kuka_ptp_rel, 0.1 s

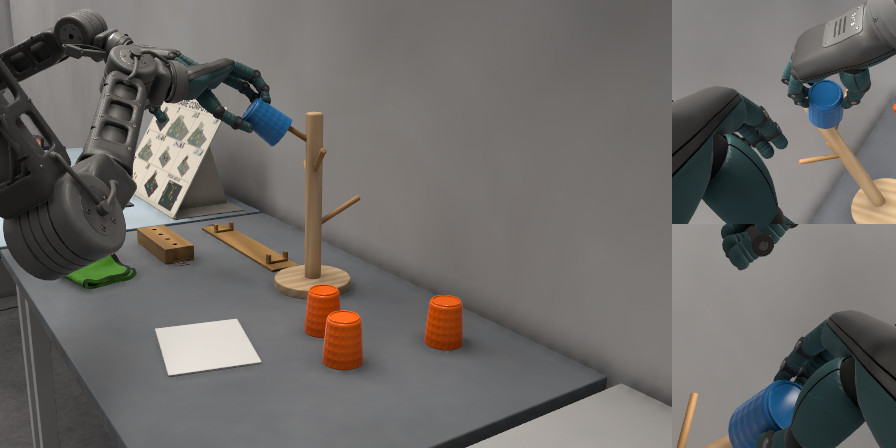R joints 24 15 -50 116 -36 -66 25, 570 -27 1118, 74 -27 -61, 67 43 61, 42, tips 16 17 125, 22 74 126, 3 76 126, -12 66 121. L joints 18 48 -26 131 44 -49 13, 502 116 1121, 37 -30 -88, -68 56 -47, 76, tips 15 -1 124, 21 -92 125, 4 -92 126, -12 -92 122. Torso joints 453. Base. Camera 7 -1094 1262, 55 79 -27, 82 -56 2

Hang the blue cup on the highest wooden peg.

R: PTP_REL {A1 -0.10, A2 0.13, A3 0.11, A4 -0.43, A5 -0.09, A6 0.51, A7 0.32}
R: GRIP(26.8)
